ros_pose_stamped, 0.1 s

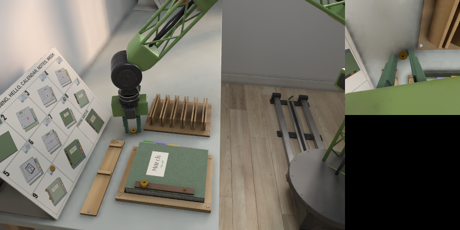R 1017 -145 7, 0 0 -100, -98 22 0, 30. Base. Camera 1116 551 659, -25 -72 -64, -95 32 1
pose: {position: {x: 1.0168, y: -0.1447, z: 0.0065}, orientation: {x: -0.625, y: 0.781, z: 0.000, w: 0.000}}
gripper: {position: 0.0299}
base: {forward: 0.0000, left: 0.0000, turn_left: 0.000}

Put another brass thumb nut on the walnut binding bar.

pose: {position: {x: 1.0168, y: -0.1447, z: -0.0005}, orientation: {x: -0.625, y: 0.781, z: 0.000, w: 0.000}}
gripper: {position: 0.0000}
base: {forward: 0.0001, left: 0.0000, turn_left: 0.000}
